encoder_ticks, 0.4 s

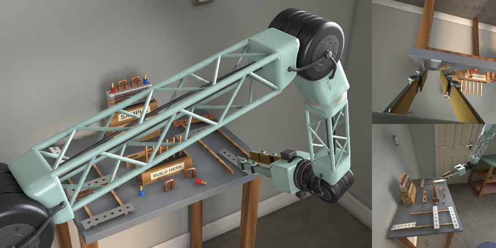R joints 85 75 88 83 71 -162, 420 -785 848, 93 9 -34, -10 100 0, 44. Torso joints 245. Base. Camera -597 18 1795, 74 -41 -53, -49 -87 -1
3013,2898,3051,2996,2856,207,44,245,0,0,2048

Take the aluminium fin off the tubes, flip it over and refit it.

2923,2769,3107,2858,2559,396,44,245,0,0,2048
